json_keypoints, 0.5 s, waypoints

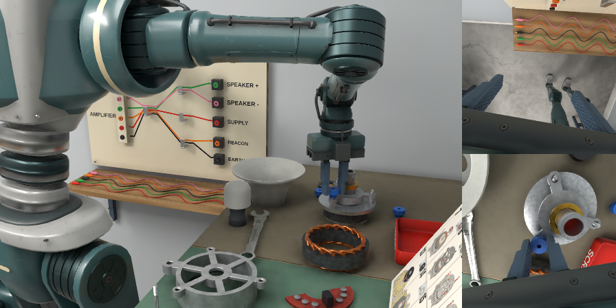R 396 -426 84, 0 0 -100, 63 -77 0, 25. L 443 371 251, 0 0 -100, 0 -100 0, 110. Base. Camera -543 -737 481, 81 49 -31, 51 -86 -2
{"right": {"points": [395.4, -425.6, 204.2, 381.5, -408.9, 84.1, 409.8, -443.2, 84.3]}, "left": {"points": [442.8, 371.4, 371.2, 442.7, 306.4, 251.1, 442.7, 436.4, 251.2]}, "base": [0.0, 0.0, 0.000]}

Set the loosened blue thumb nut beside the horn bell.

{"right": {"points": [395.2, -426.1, 206.3, 377.4, -433.1, 86.2, 414.0, -420.3, 86.3]}, "left": {"points": [442.4, 371.8, 370.9, 442.4, 306.8, 250.9, 442.4, 436.8, 250.9]}}
